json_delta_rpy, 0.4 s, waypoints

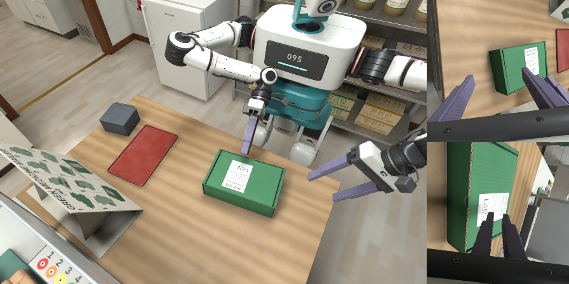R 419 -26 934, 79 14 -60, 59 10 80, 16. L 467 237 1001, 21 -55 -81, 11 -81 58, 90. Base. Camera 904 176 1620, -52 -36 -77, -53 85 -4

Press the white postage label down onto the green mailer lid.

{"right": {"position": {"x": 23.6, "y": 0.9, "z": -11.5}, "rotation": {"roll": 1.2, "pitch": 18.4, "yaw": 2.5}}, "left": {"position": {"x": 0.1, "y": -0.2, "z": 0.1}, "rotation": {"roll": -0.1, "pitch": 0.0, "yaw": -0.1}}}
